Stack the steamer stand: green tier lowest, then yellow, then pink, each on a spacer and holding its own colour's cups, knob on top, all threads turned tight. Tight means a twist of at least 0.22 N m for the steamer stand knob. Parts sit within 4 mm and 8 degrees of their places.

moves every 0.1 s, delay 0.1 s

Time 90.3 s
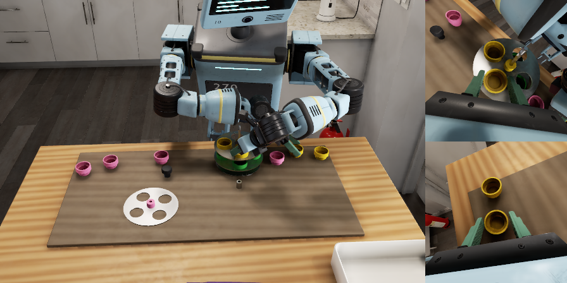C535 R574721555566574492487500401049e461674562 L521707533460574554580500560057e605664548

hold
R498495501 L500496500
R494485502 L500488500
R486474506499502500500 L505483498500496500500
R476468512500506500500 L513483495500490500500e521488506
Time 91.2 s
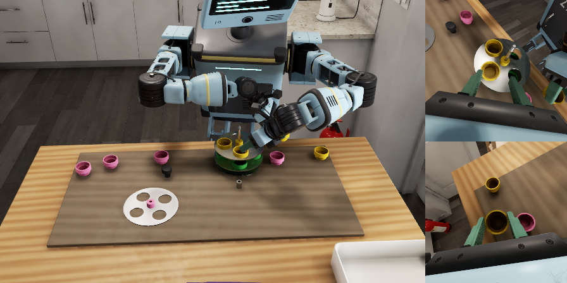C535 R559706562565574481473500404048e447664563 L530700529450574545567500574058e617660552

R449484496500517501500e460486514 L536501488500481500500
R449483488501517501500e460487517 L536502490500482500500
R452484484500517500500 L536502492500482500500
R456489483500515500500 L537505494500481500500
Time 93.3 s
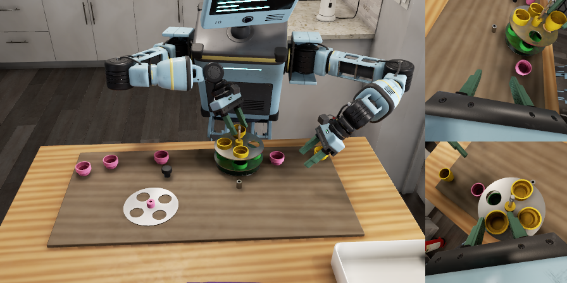C535 R522701555543583464435500424048e421656573 L572708522433574497495500600062e657664584

R499508500496500496500
R499508501493500492500
R498506501494500492500
R498504501496500495510
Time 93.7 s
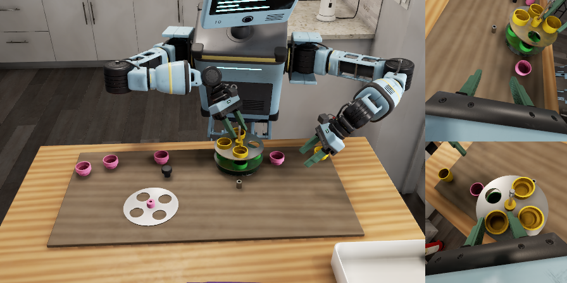C535 R522704555547578459435500424048e419660574 L572708522433574497495501600062e657663584

R500502501
R501501500499500499500
hold
R499499500 L500500501
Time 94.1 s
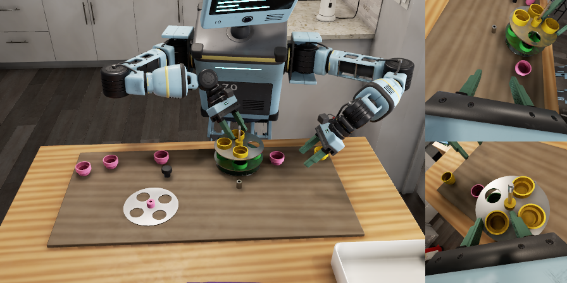C535 R522705555551574456435500424058e417663576 L572708522433574497495501600062e657663584

R499493500 L503503505500503500500
R499486499 L507506510500507500500
R493483493500502500500 L511509516500511500500
R485484486500505500482e490488509 L513511522501514500500
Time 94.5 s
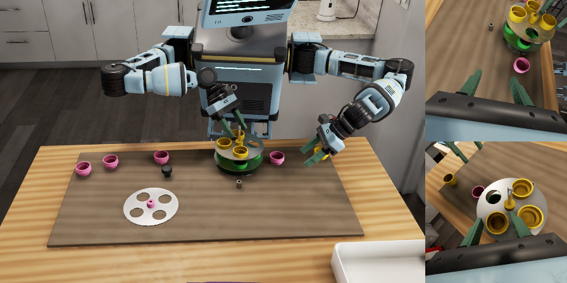C535 R521702555551574456435500424058e416662576 L573709525433574500500501600062e658664585

R474491477500509500500e482491514 L514512525500516500500
R465496468500511500500 L515512526500517500500
R461501465501512500500 L517511526500517500500
R460504464500513500500 L517509526500517500500
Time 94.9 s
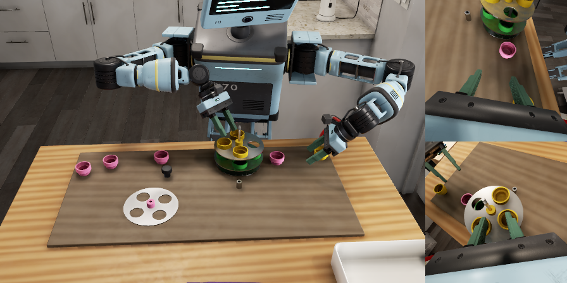C535 R511698546546574451427500432040e409659582 L580714535435574515523500597062e660666588

R460506464500514500500 L519506526500517500500
R460507464500513501500e486505513 L519503526501517500500
R461508464500513501500e490504510 L518501523501516499500
R461509464500513500500e493504508 L516501519500513499500
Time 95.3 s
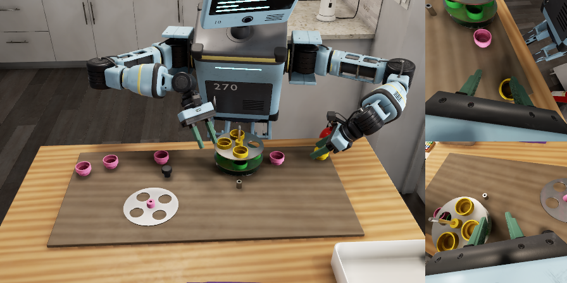C535 R493700530535574443415500447040e402662588 L587717546441574531547501588062e663668593

R461510464500513500500e493506507 L512500513500509500500
R461512465500513500500e495506505 L508501509500506500500
R461512465499513500500e497506503 L504501504500504500500
R461512465499513500500e500506500
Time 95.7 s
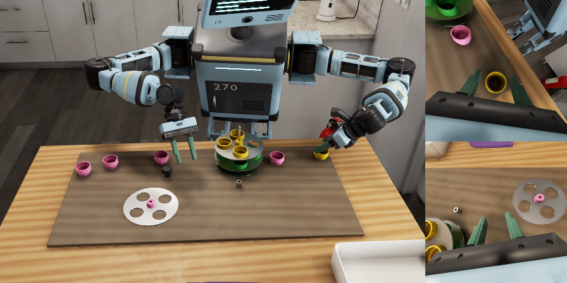C535 R476704514524575438406501465040e399664591 L593717553446574540560500580062e664668595

R462514465500513501500e502507497
R464514465500513501500e505506494
R468515467500512500500e507507492
R473512470499510500500e508506491
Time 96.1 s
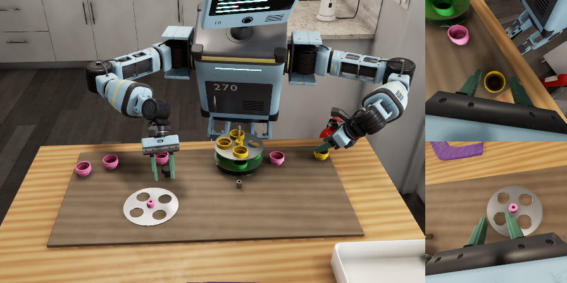C535 R459710499511575434401500483040e400667590 L593717553447574541561500579062e664668595

R482511478500507500500
R491507485500504500500
R497503493499502500500
R499501498
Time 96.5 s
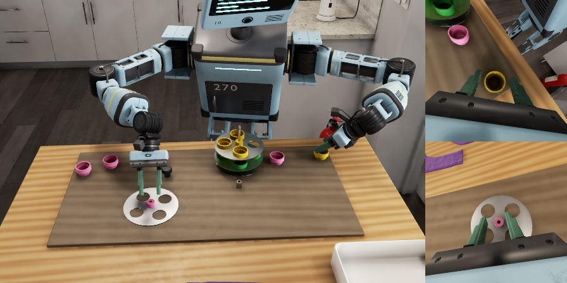C535 R451714489504575433400500494040e403669587 L593717553447574541561500579062e664668595

hold
hold
L500505501
L500509501
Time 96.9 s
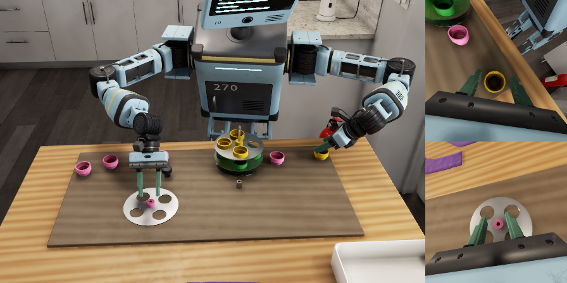C535 R451715488503574433400500495040e403670587 L593717553447574540561500579062e664668595

L500511501
L500511500
L500508499
L500505500
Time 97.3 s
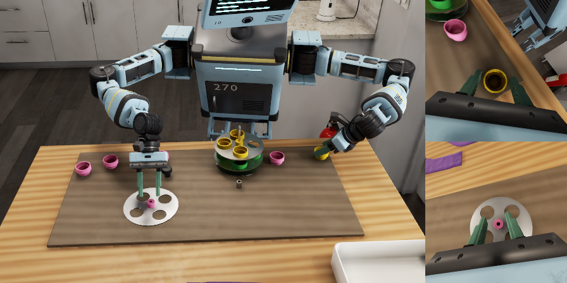C535 R451715488503574433400500495040e403670587 L593722553447574541561500579062e664669595

hold
L500501500
L500500500500500500484
hold
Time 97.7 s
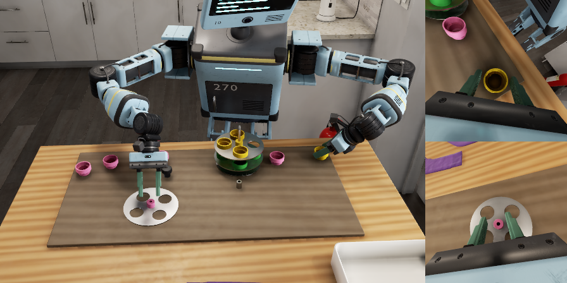C535 R451715488503574433400500495040e403670587 L593723553447574540561500579062e664669595

hold
hold
L499498499
L495491499500499500500e499495498
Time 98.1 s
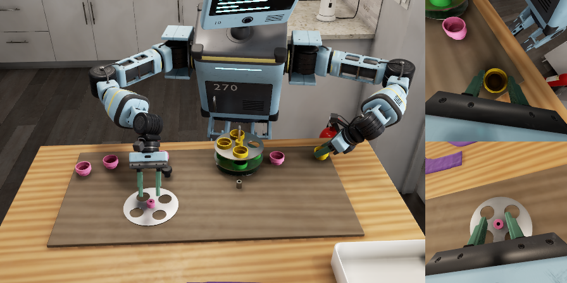C535 R451715488503574433400500495040e403670587 L593723553447574541561500579049e664669595

L490483498e497492494
L478478497
L467476496500499500500
L460475494500498500500
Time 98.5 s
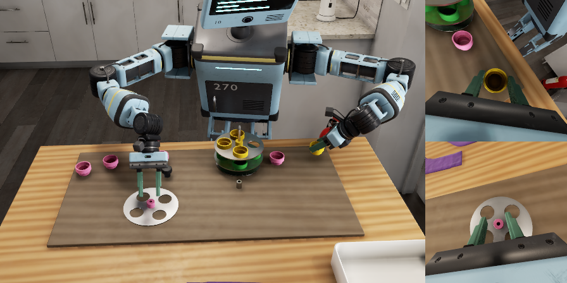C535 R451715488503574433400500495040e403669587 L586715552447574540560500580049e662667592

L458477493
L456480494500499500500
L455481494500498500500e479489472
L454483494e475487471
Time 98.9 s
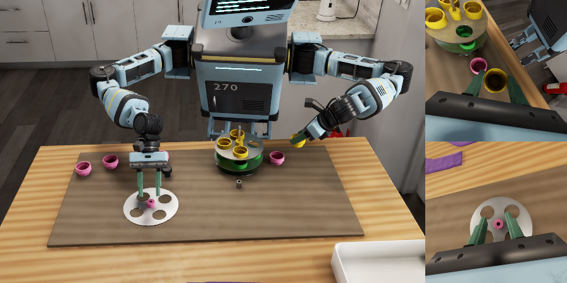C535 R451715488503574433400500495040e403669587 L567706549446575539558500581049e655664581

L454485493500498500500e474488472
L453487492e471490472
L454490493500498501500e470492474
L458492495
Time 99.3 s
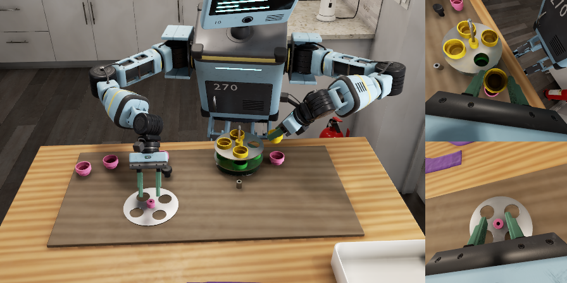C535 R451715488503574433400500495040e403670587 L547699546445575538556500583049e644659568

L464496497
L473500500500499500500
L483502502
L492502501
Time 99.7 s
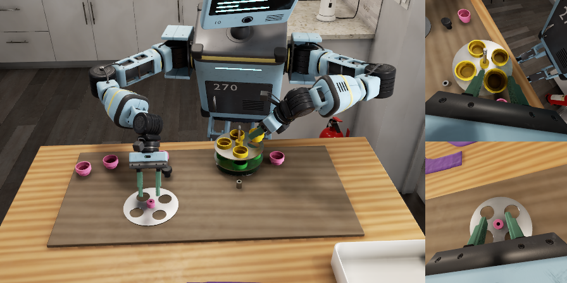C535 R451715488503574433400500495040e403669587 L533698545444574537555500583049e632657560

hold
hold
L500505501496500494500
L499510502493500490500
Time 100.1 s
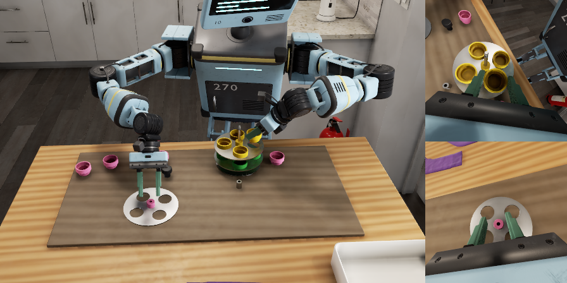C535 R451715488503574433400500495040e403669587 L532699545445575536555500584049e631657559

L499510501494500491500
L500509500
L500508500499500499500
L500508500
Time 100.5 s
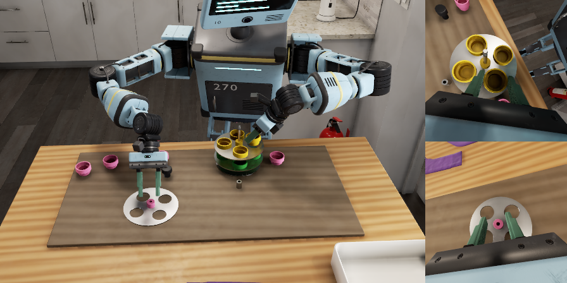C535 R451715488503574433400500495040e403669587 L531703546453583531555500584049e628653558

L501508500503500505500e506507502
L502508499506500509500e509514503
L502506498506500508500e510517503
L501504499503500505510e506511502
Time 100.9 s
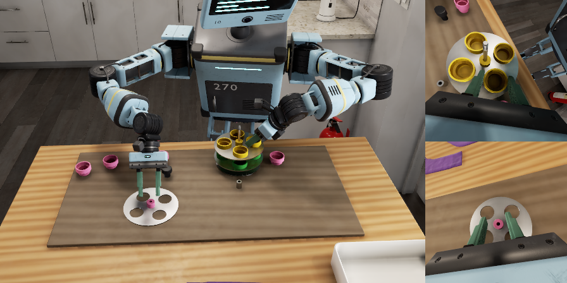C535 R451715488504574433400500495040e403669587 L532706546447577535555500584049e630657558

L500502500501500503509
hold
hold
L500498500
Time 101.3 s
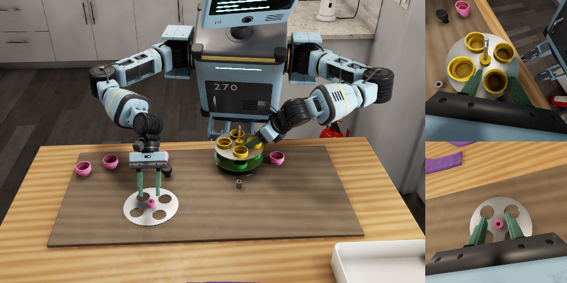C535 R451715488503574433400500495040e403669587 L532707545444574536555501584058e632660559

L500492500
L500486499
L501483491
L502484482
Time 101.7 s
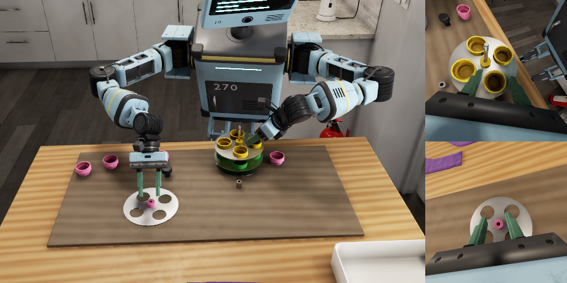C535 R451715488503574433400500495040e403669587 L532703545444574536555501584058e632659559

L502490469501501500500
R500500500 L501497457500502500476
L498508453500502500500e472504485
L493516454500502500500
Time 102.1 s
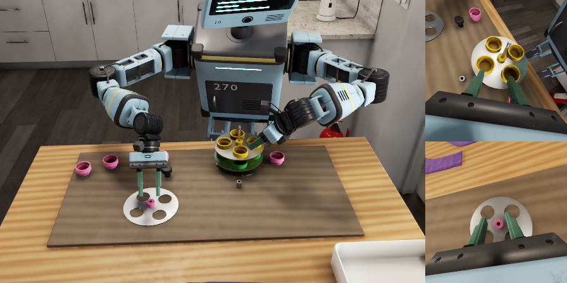C535 R451715488503574433400500495040e403669587 L533700530444574538556500583043e626659556

L487524458500502500500
L481529465500502500500
L477530476499502500500
L476526488499502500500
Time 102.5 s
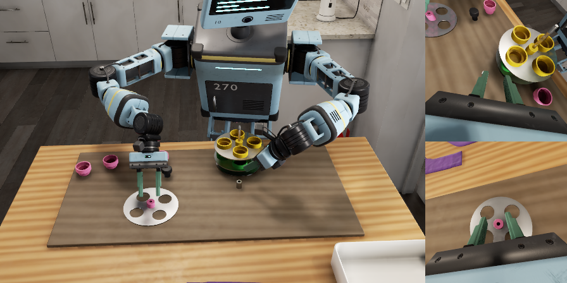C535 R451715488503574433400500495040e403669587 L527710513446574540559500581034e610664549

L479518498
L485510504
L493504504
L498502502
